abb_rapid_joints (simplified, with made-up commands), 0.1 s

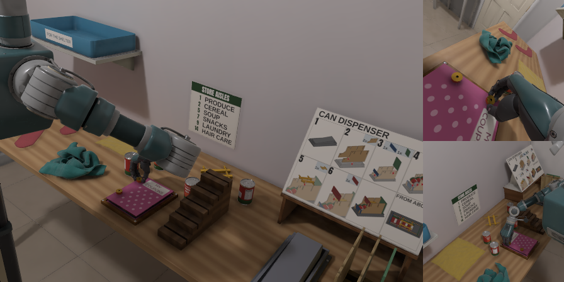R joints 57 33 -93 89 94 -45 -59, 427 15 45, 0 -1 -100, -22 98 -1, 14, tips 15 35 124, 24 66 125, 6 60 125, -9 40 60, -21 40 54. Torso joints 826. Base. Camera -227 -974 861, 63 62 -47, 73 -68 10
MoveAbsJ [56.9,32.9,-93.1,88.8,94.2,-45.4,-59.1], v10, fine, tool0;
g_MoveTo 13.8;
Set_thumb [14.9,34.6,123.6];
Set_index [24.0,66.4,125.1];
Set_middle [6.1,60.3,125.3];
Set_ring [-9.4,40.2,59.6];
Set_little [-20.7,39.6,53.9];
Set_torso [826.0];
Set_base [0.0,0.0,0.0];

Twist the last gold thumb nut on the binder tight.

MoveAbsJ [55.5,36.8,-94.8,96.5,75.0,-35.1,-26.9], v400, fine, tool0;
g_MoveTo 0.3;
Set_thumb [17.5,52.3,117.0];
Set_index [22.9,58.5,122.3];
Set_middle [5.4,49.8,120.5];
Set_ring [-9.9,40.8,57.9];
Set_little [-20.5,39.4,52.3];
Set_base [-0.1,0.0,0.0];
